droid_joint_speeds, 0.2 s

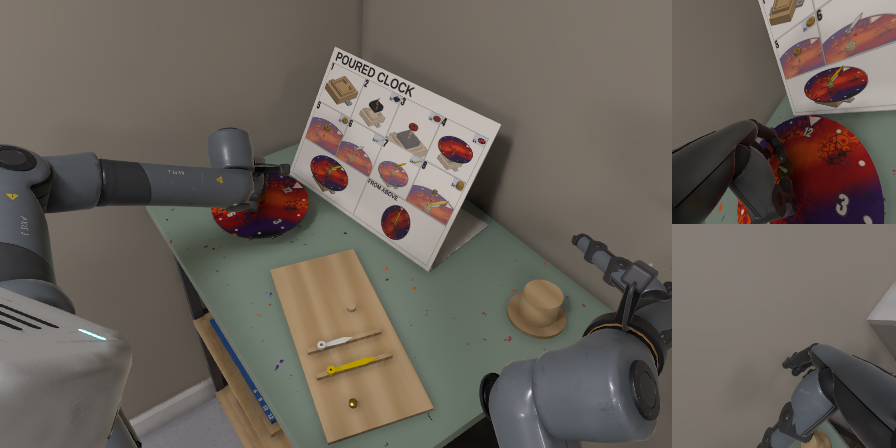R joints 36 24 -33 120 -5 -73 138, 636 -27 353, 67 73 -16, 70 -68 -21, 96, tips 17 -13 122, 29 106 123, 6 107 125, -18 107 121. L joints 29 92 -56 89 52 -48 81, 543 633 53, -1 1 -100, -62 -79 0, 10, tips 17 -28 108, 25 -63 109, 6 -45 63, -14 -43 57. Torso joints 680. Camera 129 -144 783, 46 57 -68, 77 -63 -1

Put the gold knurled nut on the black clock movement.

[0.00, 0.00, 0.00, 0.00, 0.00, 0.00, 0.00, 0.00, 0.000, 0.000, 0.000, 0.000, 0.000, 0.000, 0.000, 0.000, 0.000, 0.000, 0.000, 0.000, -0.02, 0.05, 0.01, 0.00, 0.12, 0.18, -0.24, 1.00, 0.000, 0.000, 0.000, 0.000, 0.000, 0.000, 0.000, 0.000, 0.000, 0.000, 0.000, 0.000, 0.000]
